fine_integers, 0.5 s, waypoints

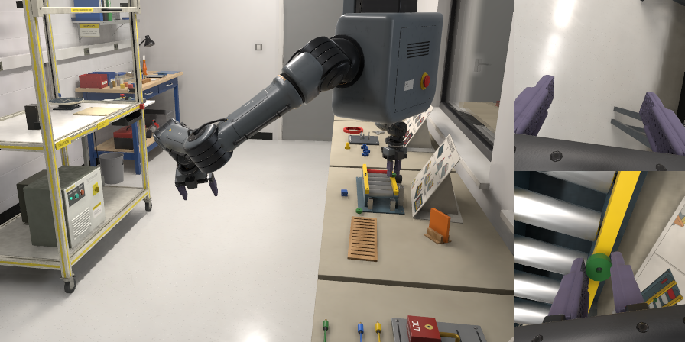R 297 -751 943, 0 0 -100, -52 -85 0, 27. L 529 214 1070, 19 -50 -85, -80 -58 16, 94. Base. Camera -636 1269 1657, 62 -72 -31, -76 -65 0
29691,-75141,94257,30217,-8537,-55,2699,52864,21409,106997,24355,-11689,5617,9400,0,0,0

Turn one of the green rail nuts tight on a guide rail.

29691,-75141,94457,30212,-8632,-51,3993,52947,21422,106917,24338,-11687,5629,9400,38,17,-3
